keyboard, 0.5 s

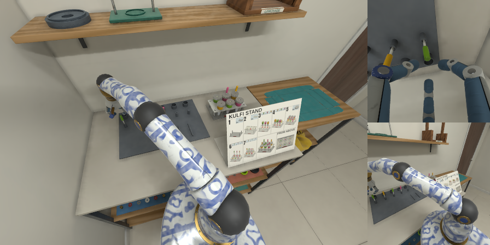R -372 617 596, -17 95 25, -88 -26 39, 38, tips 0 -27 146, 23 13 146, -23 13 147. Base. Head -14 50. Camera 763, 0 77 64, 100 0 0

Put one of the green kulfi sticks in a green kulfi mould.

> a2 f33 s7 x11 thumb 0 7 0 index -6 -3 0 middle 5 -3 0
